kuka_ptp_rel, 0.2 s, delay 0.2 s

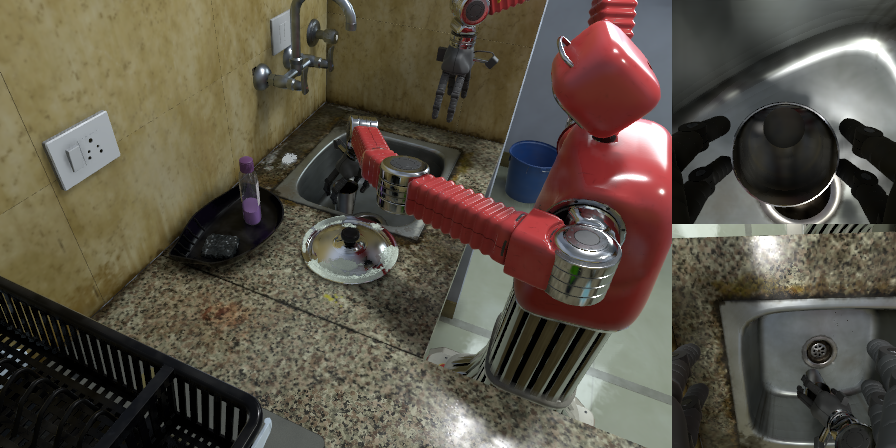R joints 2 147 20 120 -36 70 124, 389 -266 1060, 0 0 -100, 0 100 0, 126, tips 18 -74 147, 18 74 147, -18 74 147, -18 -74 147. L joints 93 -16 -101 42 -94 68 -59, 627 -171 764, 20 -11 -97, -50 -87 0, 85, tips 19 51 146, 18 -50 146, -18 -50 147, -18 50 147. Torso joints 320. Camera 192 880 1607, 31 -69 -65, -91 -42 3

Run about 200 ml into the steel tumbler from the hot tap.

R: PTP_REL {A1 -0.05, A2 0.03, A3 0.03, A4 -0.04, A5 0.01, A6 0.00, A7 0.00}
L: PTP_REL {A1 1.44, A2 0.94, A3 0.65, A4 2.06, A5 0.46, A6 1.09, A7 0.90}
L: GRIP(85.5)
